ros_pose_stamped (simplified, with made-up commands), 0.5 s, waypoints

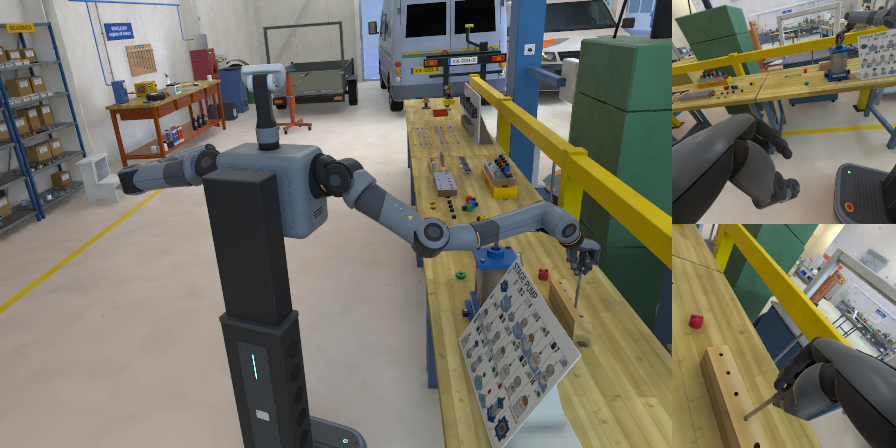R 323 -849 204, 8 -6 -99, 79 -61 10, 2, tips 17 39 124, 24 57 124, 6 58 125, -13 41 62. L 335 380 283, -33 -27 -91, -65 76 0, 15, tips 17 -24 124, 25 -69 125, 6 -44 75, -13 -40 67. Base. Camera -1135 -792 933, 83 41 -38, 42 -90 -7
right_pose: {position: {x: 0.3232, y: -0.8486, z: 0.2037}, orientation: {x: 0.897, y: 0.439, z: 0.022, w: 0.045}}
right_gripper: {position: 0.0024}
right_thumb: {thumb_x: 0.0170, thumb_y: 0.0387, thumb_z: 0.1235}
right_index: {index_x: 0.0244, index_y: 0.0571, index_z: 0.1245}
right_middle: {middle_x: 0.0056, middle_y: 0.0581, middle_z: 0.1253}
right_ring: {ring_x: -0.0132, ring_y: 0.0407, ring_z: 0.0625}
left_pose: {position: {x: 0.3348, y: 0.3803, z: 0.2831}, orientation: {x: 0.337, y: -0.916, z: 0.073, w: 0.205}}
left_gripper: {position: 0.0154}
left_thumb: {thumb_x: 0.0166, thumb_y: -0.0243, thumb_z: 0.1235}
left_index: {index_x: 0.0255, index_y: -0.0686, index_z: 0.1253}
left_middle: {middle_x: 0.0056, middle_y: -0.0438, middle_z: 0.0748}
left_ring: {ring_x: -0.0131, ring_y: -0.0401, ring_z: 0.0672}
base: {forward: 0.0000, left: 0.0000, turn_left: 0.000}

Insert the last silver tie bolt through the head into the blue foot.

right_pose: {position: {x: 0.3233, y: -0.8486, z: 0.2742}, orientation: {x: 0.897, y: 0.439, z: 0.022, w: 0.046}}
right_gripper: {position: 0.0003}
right_thumb: {thumb_x: 0.0208, thumb_y: 0.0684, thumb_z: 0.1097}
right_index: {index_x: 0.0234, index_y: 0.0408, index_z: 0.1184}
right_middle: {middle_x: 0.0056, middle_y: 0.0409, middle_z: 0.1171}
right_ring: {ring_x: -0.0133, ring_y: 0.0417, ring_z: 0.0568}
left_pose: {position: {x: 0.3347, y: 0.3807, z: 0.2830}, orientation: {x: 0.337, y: -0.916, z: 0.073, w: 0.205}}
left_gripper: {position: 0.0157}
left_thumb: {thumb_x: 0.0167, thumb_y: -0.0243, thumb_z: 0.1235}
left_index: {index_x: 0.0251, index_y: -0.0687, index_z: 0.1253}
left_middle: {middle_x: 0.0056, middle_y: -0.0433, middle_z: 0.0750}
left_ring: {ring_x: -0.0131, ring_y: -0.0399, ring_z: 0.0673}
